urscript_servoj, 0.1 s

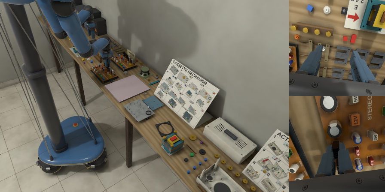R joints -39 18 65 0 -83 -52, 435 73 43, 0 0 -100, -100 -2 0, 13. L joints 23 8 103 0 -111 -23, 446 370 179, 0 0 -100, 0 100 0, 60. Torso joints 844. Base. Camera -253 -1360 1068, 46 60 -65, 82 -58 4
servoj([-0.6834, 0.3121, 1.1351, -0.0016, -1.4488, -0.9043]) # right
rq_move(220) # right
servoj([0.3976, 0.1420, 1.7992, -0.0012, -1.9449, -0.4009]) # left
rq_move(93) # left
set_torso([0.844])
set_base([0.000, 0.000, 0.0000])

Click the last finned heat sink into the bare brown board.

servoj([-0.6846, 0.3080, 1.1406, -0.0026, -1.4488, -0.9027]) # right
rq_move(179) # right
servoj([0.3974, 0.1396, 1.8046, -0.0013, -1.9465, -0.4008]) # left
set_base([0.000, 0.000, -0.0002])
